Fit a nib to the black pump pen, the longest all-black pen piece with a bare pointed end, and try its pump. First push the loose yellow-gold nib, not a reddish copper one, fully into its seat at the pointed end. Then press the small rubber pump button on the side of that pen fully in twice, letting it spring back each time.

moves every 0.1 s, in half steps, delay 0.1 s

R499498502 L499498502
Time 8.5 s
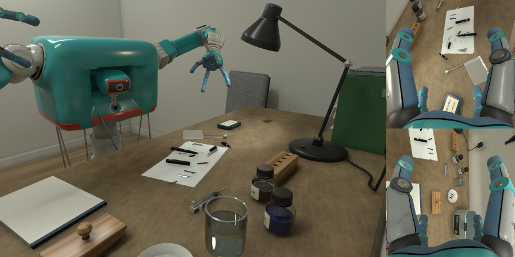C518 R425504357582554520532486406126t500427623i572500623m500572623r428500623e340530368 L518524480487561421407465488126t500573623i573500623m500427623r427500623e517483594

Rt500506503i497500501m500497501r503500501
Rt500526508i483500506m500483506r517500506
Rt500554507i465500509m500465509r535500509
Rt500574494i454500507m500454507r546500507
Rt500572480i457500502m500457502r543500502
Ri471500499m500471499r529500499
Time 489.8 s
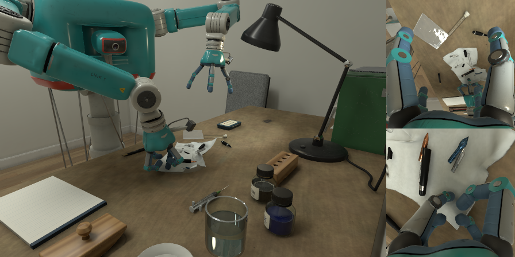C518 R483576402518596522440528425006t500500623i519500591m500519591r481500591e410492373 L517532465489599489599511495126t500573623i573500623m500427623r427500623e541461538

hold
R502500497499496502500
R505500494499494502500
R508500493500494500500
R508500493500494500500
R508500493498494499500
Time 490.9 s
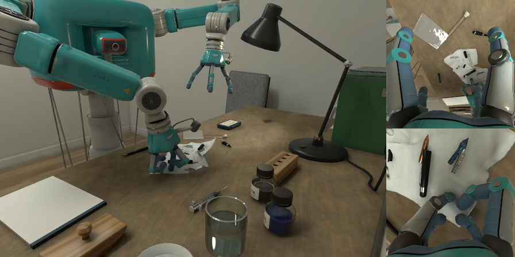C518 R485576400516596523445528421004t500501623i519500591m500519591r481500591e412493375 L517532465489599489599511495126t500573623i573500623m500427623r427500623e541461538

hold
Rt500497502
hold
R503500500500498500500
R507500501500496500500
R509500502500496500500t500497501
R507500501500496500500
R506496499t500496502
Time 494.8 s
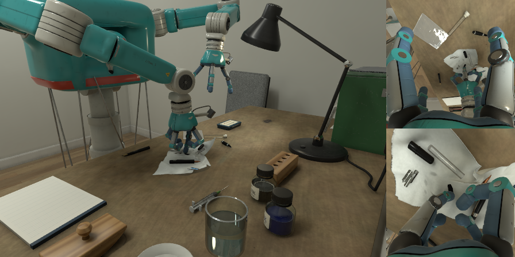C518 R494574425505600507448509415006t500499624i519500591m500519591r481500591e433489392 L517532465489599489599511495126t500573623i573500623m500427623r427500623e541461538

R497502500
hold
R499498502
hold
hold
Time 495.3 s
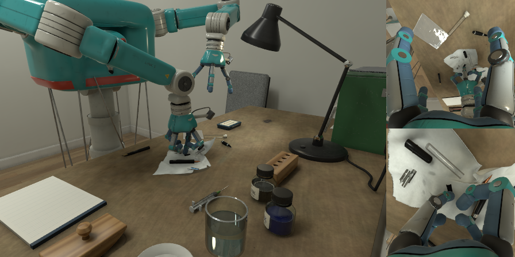C518 R494575425505600507448509415006t500499624i519500591m500519591r481500591e432490392 L517532465489599489599511495126t500573623i573500623m500427623r427500623e541461538

hold
R499494502
R499492502
R500488500
R499486502
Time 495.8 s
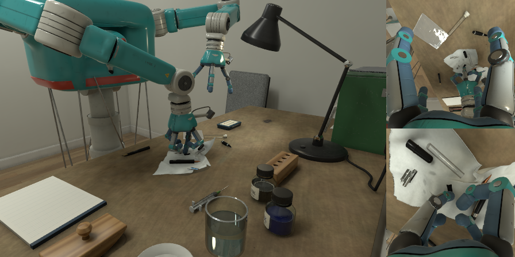C518 R494574425505600507448509415006t500499624i519500591m500519591r481500591e432489392 L517532465489599489599511495126t500573623i573500623m500427623r427500623e541461538

R499482502
R498476499
R491474493
R484476485
R477472477
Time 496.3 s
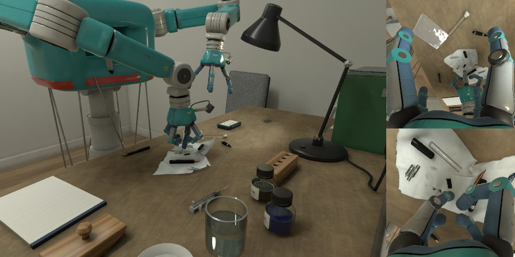C518 R493569424505600507448509415006t500499624i519500591m500519591r481500591e431486390 L517532465489599489599511495126t500573623i573500623m500427623r427500623e541461538

R475466473
R479468475
R482476481
R489486491
hold
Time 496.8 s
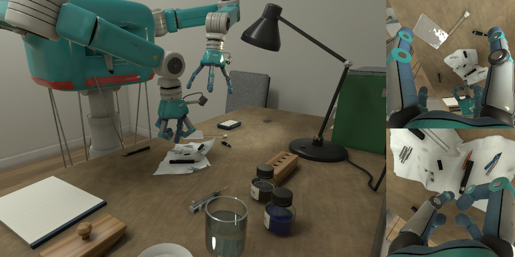C518 R488562417505600507448509415006t500499624i519500591m500519591r481500591e426481382 L517532465489599489599511495126t500573623i573500623m500427623r427500623e541461538

hold
hold
R487486490504502498500
R473474479507504495500e462480465
R460462466512506492500e446472452
R451454459516506490500
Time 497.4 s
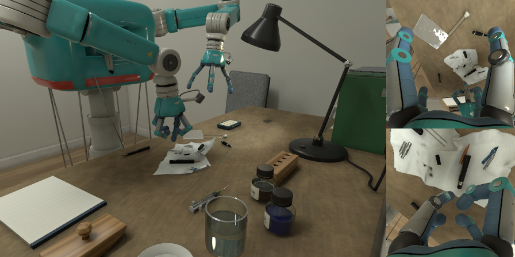C518 R485560415507599510447512416006t500499624i519500591m500519591r481500591e422479378 L517532465489599489599511495126t500573623i573500623m500427623r427500623e541461538

R439450454517508488500
R429452451518508486500
R420460452520508485500
R414468457520510485500
R411470458520510485500
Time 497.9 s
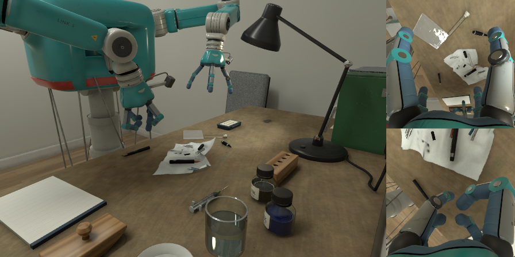C518 R468548403520595525443532424006t500499624i519500591m500519591r481500591e394473363 L517532465489599489599511495126t500573623i573500623m500427623r427500623e541461538

R411472458520510485500
R416476461518510486500e377482497
R423478465516508487500
R438482472513506490500
R455486480509504492500
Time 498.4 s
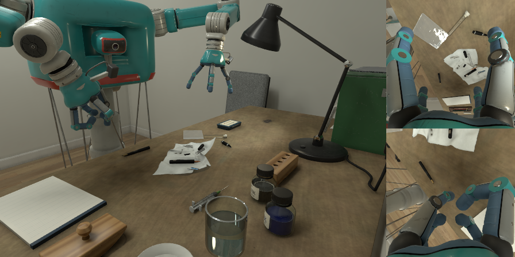C518 R446541392536585538443552437006t500499624i519500591m500519591r481500591e360469361 L517532465489599489599511495126t500573623i573500623m500427623r427500623e541461538

R477492490507502495500
hold
R499498502
hold
Rm500500501r500500501
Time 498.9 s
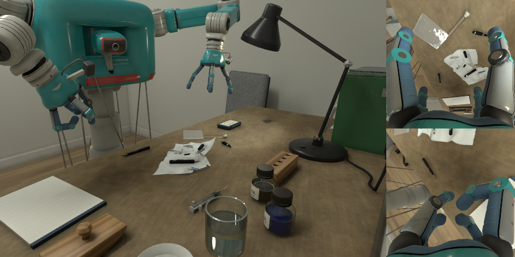C518 R440539389540582542444558441006t500499624i519500591m500519591r481500591e351468362 L517532465489599489599511495126t500573623i573500623m500427623r427500623e541461538

Rt500490504i503500510m500503510r497500510
Rt500466507i517500526m500517526r483500526
Rt500443504i540500532m500539532r461500532
Rt500439496i548500523m500548523r452500523
Ri536500509m500536509r464500509
